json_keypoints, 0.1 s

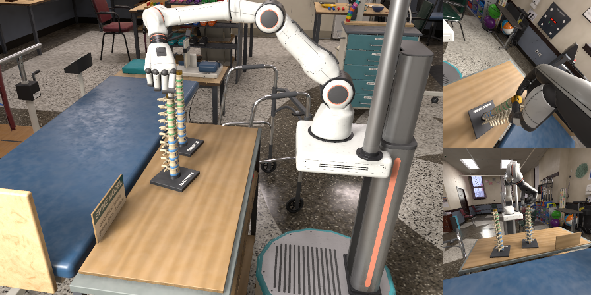R 663 105 369, 0 1 -100, -35 94 1, 8, tips 24 44 154, 25 86 156, 9 62 92, -14 58 83, -30 58 75. Base. Camera 254 1429 903, 14 -87 -48, -99 -16 0
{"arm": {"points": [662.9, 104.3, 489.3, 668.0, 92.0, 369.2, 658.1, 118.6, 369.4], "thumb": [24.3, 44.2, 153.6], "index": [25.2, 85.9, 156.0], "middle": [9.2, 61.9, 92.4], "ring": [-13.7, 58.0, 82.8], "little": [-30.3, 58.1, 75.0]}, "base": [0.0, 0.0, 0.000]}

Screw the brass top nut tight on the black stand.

{"arm": {"points": [663.1, 104.0, 489.4, 666.4, 95.4, 369.3, 659.8, 114.3, 369.5], "thumb": [25.3, 55.2, 149.6], "index": [27.2, 73.9, 151.0], "middle": [9.1, 62.9, 89.6], "ring": [-14.5, 58.8, 80.0], "little": [-30.2, 58.8, 72.9]}, "base": [0.0, 0.1, 0.000]}
